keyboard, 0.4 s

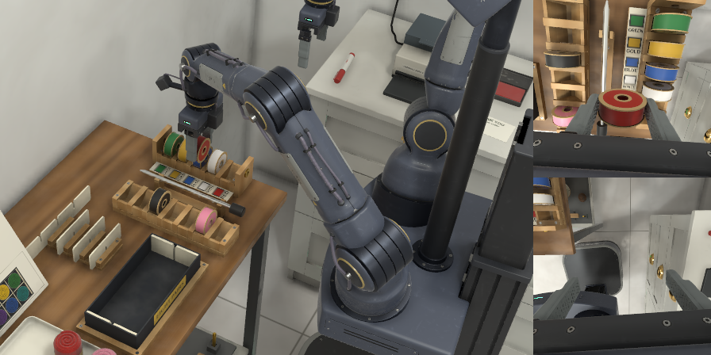R 185 1122 1638, 0 100 0, 38 0 93, 110. L -52 1265 1448, -1 100 0, 45 0 89, 57. Base. Camera 1407, 5 68 73, 100 -7 0

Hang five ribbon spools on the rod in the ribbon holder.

L> d62 f38 w35 x5
